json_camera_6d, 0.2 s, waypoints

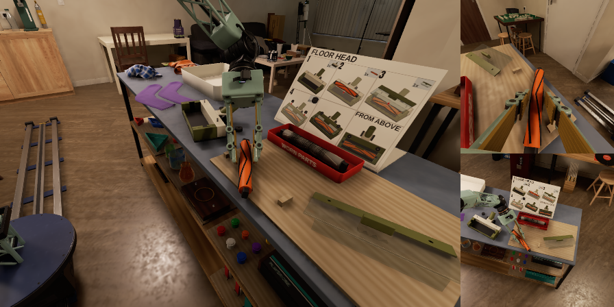R 41 3 612, 1 97 -24, -99 4 10, 44. Base. Camera 391, 1 -83 -56
{"arm": {"position": [0.041, 0.003, 0.612], "rotation": [-0.103, -0.237, -0.966, -0.995, 0.038, 0.097], "gripper": 0.044}, "base": [0.000, 0.000, 0.000]}

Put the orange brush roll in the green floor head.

{"arm": {"position": [0.041, 0.003, 0.612], "rotation": [-0.103, -0.237, -0.966, -0.995, 0.037, 0.097], "gripper": 0.020}, "base": [0.000, 0.000, 0.000]}
